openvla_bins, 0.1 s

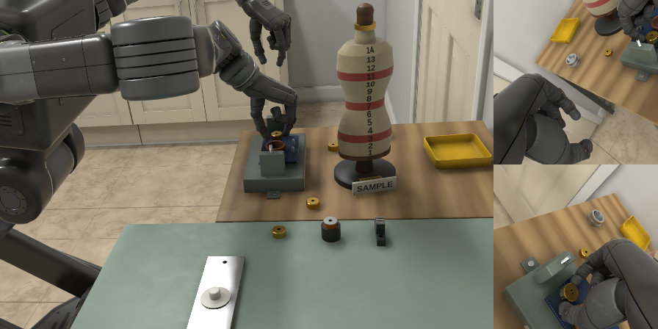R 58 -64 1058, 9 87 48, 94 -23 24, 13, tips 16 27 124, 15 67 126, 7 44 69, -10 40 61, -22 40 55. L 55 -236 1205, 10 87 48, -80 -22 57, 16, tips 15 -25 124, 15 -68 125, 7 -44 74, -10 -40 66, -22 -39 59. Base. Camera 518, -10 -87 -48

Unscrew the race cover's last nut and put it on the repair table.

129 128 128 132 166 148 35 128 128 128 128 128 128 128 128 129 128 128 129 128 128 129 128 128 128 128 128 128 41 128 128 128 128 128 128 128 128 128 128 128 128 128 128 128 128 128 128
